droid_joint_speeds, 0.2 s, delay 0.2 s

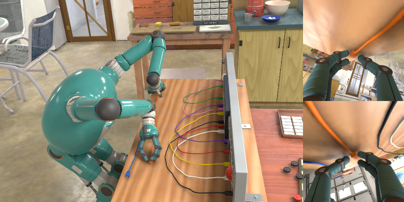R joints 145 72 -115 130 82 -107 93, 450 -331 840, 16 -72 -68, 95 -7 30, 18, tips 0 -18 145, 12 18 147, -12 18 147. L joints 150 68 -119 139 105 -106 122, 333 316 842, -12 73 -67, -87 -40 -29, 20, tips 0 19 145, 12 -18 147, -12 -18 146. Torso joints 300. Base. Camera 800 -1381 1717, -25 84 -47, 97 24 -8

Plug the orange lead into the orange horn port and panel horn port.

[0.00, 0.00, 0.00, 0.00, 0.00, 0.00, 0.00, 0.92, 0.000, 0.025, 0.002, 0.000, -0.030, 0.000, 0.000, -0.027, -0.001, -0.01, -0.01, 0.00, 0.01, 0.00, 0.01, 0.02, 0.91, 0.000, -0.026, 0.000, 0.000, 0.028, 0.002, 0.000, 0.022, -0.002, 0.000, 0.000, 0.000, 0.00]
